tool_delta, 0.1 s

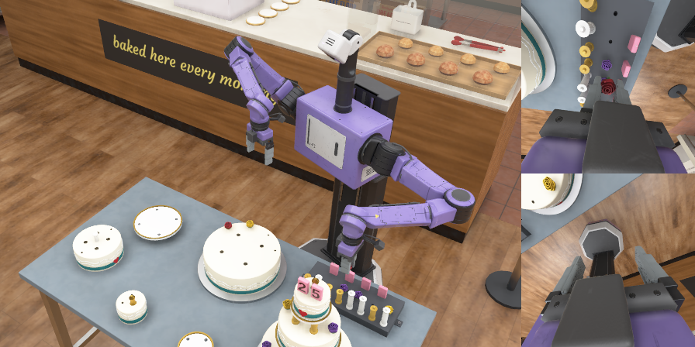R 5 1197 1635, 0 100 0, -63 0 77, 94. L 293 1337 1212, 1 100 -1, 55 0 83, 26. Base. Camera 2202, 0 62 79, 100 -1 0

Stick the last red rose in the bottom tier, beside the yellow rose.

R500500500 L567504495500501500474 B500500500
